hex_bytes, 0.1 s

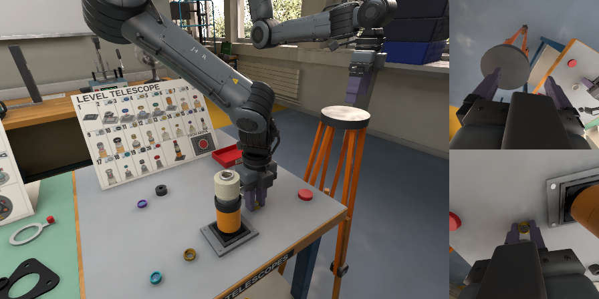R 64 414 456, 0 100 0, -86 0 -51, 25. L 383 194 663, 0 100 0, -68 0 -74, 94. Base. Camera 1272, -2 48 88, 100 4 0

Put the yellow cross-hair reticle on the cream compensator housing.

8008007738008007C7C63800800800800800800000800800800
